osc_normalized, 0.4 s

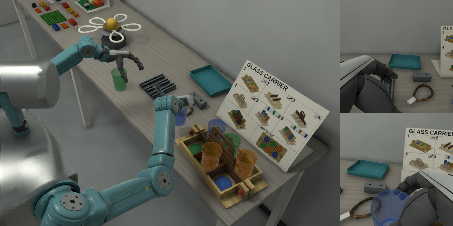R 673 79 165, 16 58 -80, 96 -27 0, 70, tips 15 6 125, 21 90 126, 4 90 125. L 600 299 231, 22 -60 -77, -94 -34 0, 91, tips 15 6 124, 21 -99 126, 4 -100 125. Base. Camera 40 -683 1086, 44 57 -70, 80 -60 1

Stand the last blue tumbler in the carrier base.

[-0.007, -0.086, 0.121, 0.000, 0.001, -0.056, -0.15, 0.000, -0.026, 0.005, 0.003, 0.015, -0.001, 0.004, 0.010, 0.004, 0.000, 0.000, 0.000, 0.000, 0.000, 0.000, -0.88, 0.000, 0.000, 0.000, 0.000, 0.000, 0.000, 0.000, 0.000, 0.000, 0.000, 0.000, 0.000]
